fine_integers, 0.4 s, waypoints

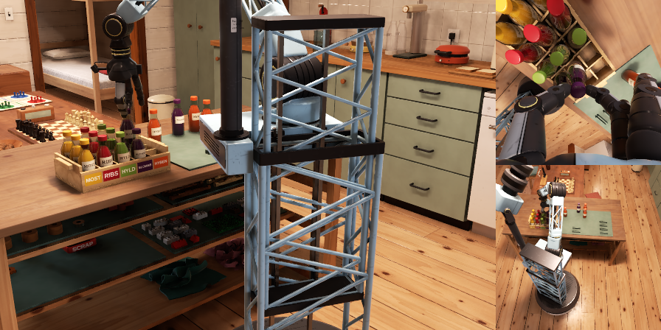R 558 402 1021, 6 -3 -100, 93 -35 7, 23, tips 0 -25 176, 30 108 170, 0 21 178, -30 95 177. Base. Camera -1354 562 1464, 90 -28 -33, -30 -96 0
55822,40205,102071,25376,17518,582,2288,0,-2489,17559,3034,10777,17048,0,2129,17796,-3034,9484,17657,0,0,0

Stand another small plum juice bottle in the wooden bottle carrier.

55845,40229,97941,25361,17510,708,763,0,-1385,17161,3034,10818,16978,0,329,17099,-3034,9477,17663,10,5,-2
